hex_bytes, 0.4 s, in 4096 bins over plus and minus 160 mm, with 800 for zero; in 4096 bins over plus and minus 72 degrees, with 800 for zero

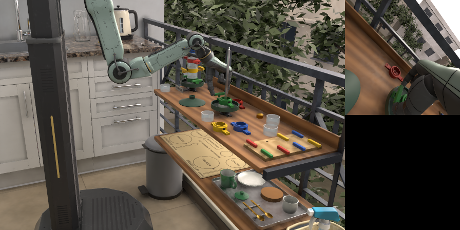R 219 480 1560, 7 98 -16, 92 0 39, 32, tips 19 21 149, 20 90 150, 8 55 76, -13 51 67. Base. Camera 570, 0 36 93, 100 -1 0

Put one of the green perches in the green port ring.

80181081C804800814DA3800800800800800800800800800800800800800800800
